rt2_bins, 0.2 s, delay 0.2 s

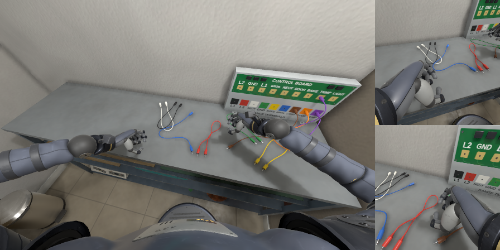R 498 -215 97, 11 56 -82, 98 -20 0, 13, tips 17 27 106, 17 67 108, 7 43 74, -10 40 66, -22 39 59. L 411 182 90, -10 -57 -82, -98 18 0, 13, tips 17 -27 107, 17 -67 107, 7 -44 74, -10 -40 66, -22 -39 60. Base. Head -2 52. Camera 124 -2 597, 62 -2 -78, -3 -100 0

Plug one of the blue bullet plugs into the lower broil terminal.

0 128 145 127 128 128 157 220 128 128 128 128 128 128 128 128 128 128 128 128 128 128 128 128 128 128 128 128 128 219 128 128 128 128 128 128 128 128 128 128 128 128 128 128 128 128 128 128 128 128
